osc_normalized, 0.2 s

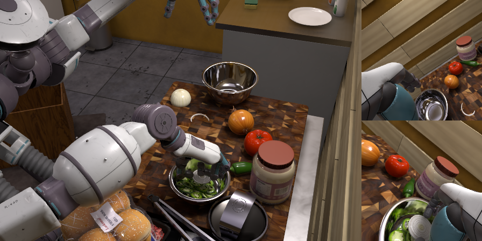R 769 -97 93, -1 0 -100, 95 32 -1, 27, tips 24 25 134, 25 90 136, 8 55 80. L 597 303 363, 0 0 -100, -100 0 0, 119, tips 21 14 152, 30 -130 154, 6 -130 154. Camera 985 -808 920, -28 72 -64, 94 34 -2

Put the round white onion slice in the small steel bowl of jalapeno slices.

[-0.001, 0.004, -0.044, 0.000, 0.000, 0.000, 0.79, 0.000, 0.000, 0.000, 0.000, 0.000, 0.000, 0.000, 0.000, 0.000, 0.000, 0.000, 0.000, 0.000, 0.000, 0.000, -1.00, 0.000, 0.000, 0.000, 0.000, 0.000, 0.000, 0.000, 0.000, 0.000]
